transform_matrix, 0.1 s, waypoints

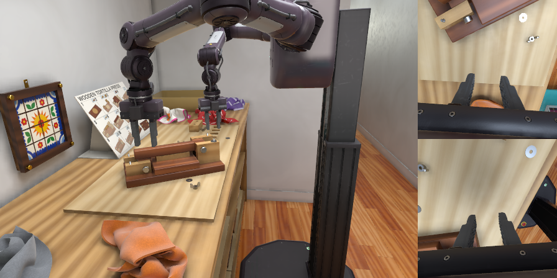R 368 -87 929, 0 0 -100, -91 -41 0, 35. L 496 338 1007, 0 0 -100, -100 3 0, 40. Base. Camera 176 1091 1279, 17 -93 -32, -99 -16 -4
right matrix: 0.408 -0.913 0.001 0.368 -0.913 -0.408 0.004 -0.087 -0.003 -0.002 -1.000 0.929; gripper: 0.035
left matrix: -0.032 -0.999 -0.001 0.496 -0.999 0.032 -0.002 0.338 0.002 0.001 -1.000 1.007; gripper: 0.040
base: 0.000 0.000 0.000

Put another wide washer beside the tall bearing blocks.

right matrix: 0.115 -0.993 0.001 0.353 -0.993 -0.115 0.002 -0.129 -0.002 -0.001 -1.000 0.915
left matrix: -0.033 -0.999 0.001 0.496 -0.999 0.033 -0.004 0.338 0.004 -0.002 -1.000 1.009
